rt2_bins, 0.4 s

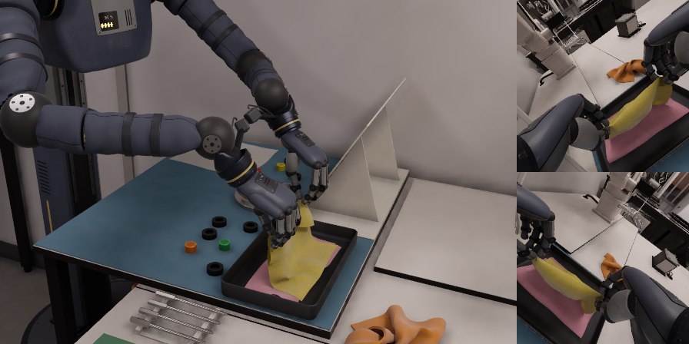R 659 -148 126, -5 13 -99, 95 32 0, 1, tips 17 40 123, 21 65 125, 4 47 126, -12 51 122, -28 53 109. L 622 12 126, 1 -14 -99, -100 -5 0, 0, tips 16 -41 122, 20 -56 124, 4 -55 124, -13 -53 122, -28 -54 109. Base. Camera 1140 -940 670, -50 76 -41, 83 56 2

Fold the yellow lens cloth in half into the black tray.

0 126 128 125 128 128 128 255 128 128 128 128 128 128 128 128 128 128 128 128 128 128 128 126 128 126 128 128 128 254 128 128 128 128 128 128 128 128 128 128 128 128 128 128 128 128 128 128
